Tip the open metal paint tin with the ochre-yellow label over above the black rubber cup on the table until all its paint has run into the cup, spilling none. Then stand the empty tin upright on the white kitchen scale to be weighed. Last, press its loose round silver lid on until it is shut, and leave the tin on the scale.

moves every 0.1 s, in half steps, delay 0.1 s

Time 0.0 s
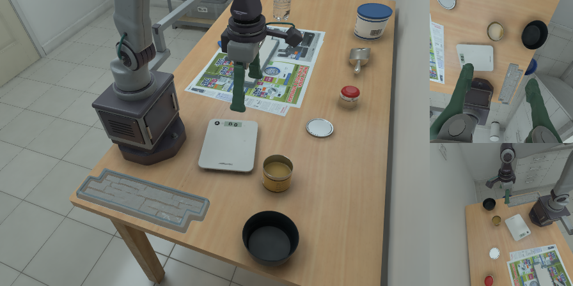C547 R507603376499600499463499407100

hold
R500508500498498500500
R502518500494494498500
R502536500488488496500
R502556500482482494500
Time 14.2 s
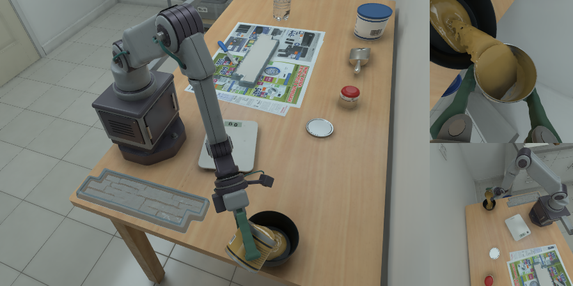C547 R505661318523570432514429431083

R508496500482490514500
R508496502482490514500
R508494500482492514500
R508494500482492514500
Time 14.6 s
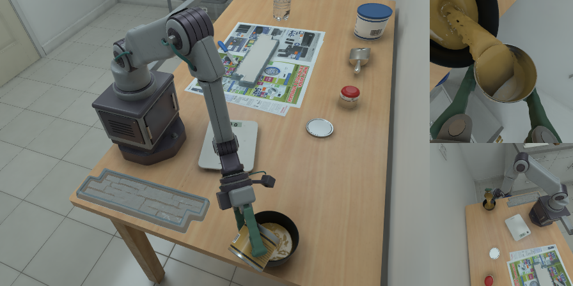C547 R507660318520563425526423443083

R508496502482490514500
R508496502482490514500
R510496504482490514500
R510496504480490512500
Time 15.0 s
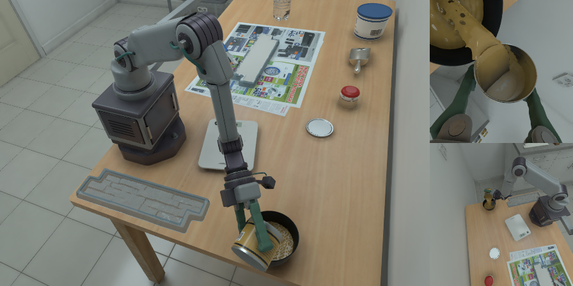C547 R509659318519554418539419455083

R510498506478490514500
R512498508476490516500
R514496508474488516500
R516496512470486514500
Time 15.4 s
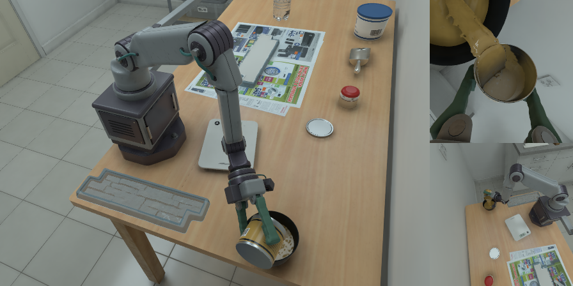C547 R511658320520542412551418472083

R514498514470486514500
R514496514470486514500
R512494514470488514500
R510496514474490512500
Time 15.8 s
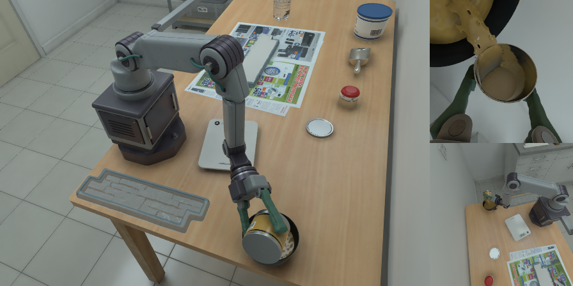C547 R514658322526525407561421496083

R508498510482492508500
R504498506
R502498502496498500500
hold
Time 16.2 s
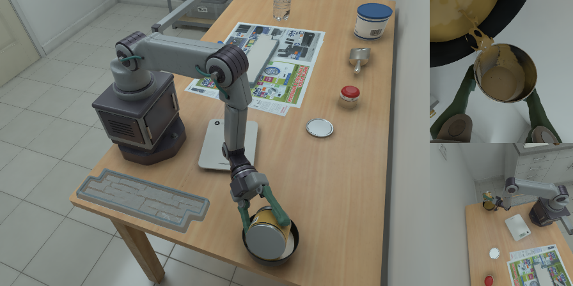C547 R516657324530516406565424508082

R500500498500500500500
hold
R498500500
hold
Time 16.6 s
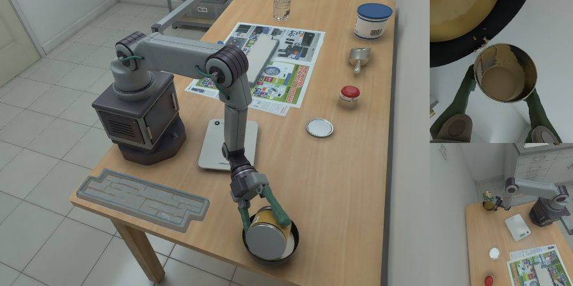C547 R516657324530515406565425508082

R500500500
R502500500498500502500
R502500502496498502500
R502498502496498502500
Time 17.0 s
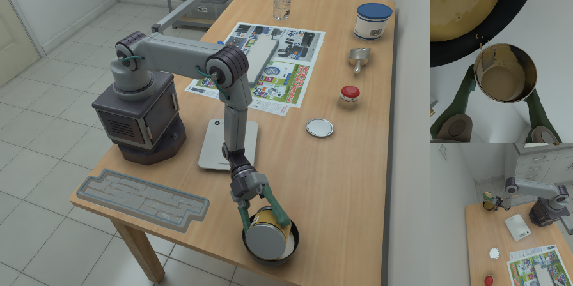C547 R516657324530515406566425509082

R500498502496498502500
R502498502496498502500
R502500504496498502500
R502498504494498500500
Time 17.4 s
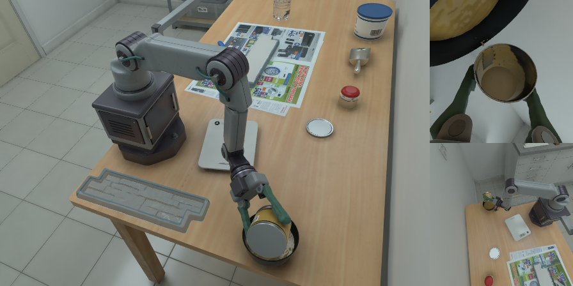C547 R516657325531513406567426512082

R500498502494498500500
R502500502496498502500
R502500502496498502500
R502500504496498502500
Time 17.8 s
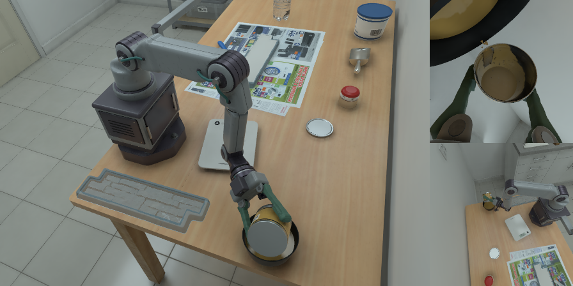C547 R517657325532509406567427516082

R500498504496498502500
R502498502496498502500
R502500502496498502500
R502500502496498500500
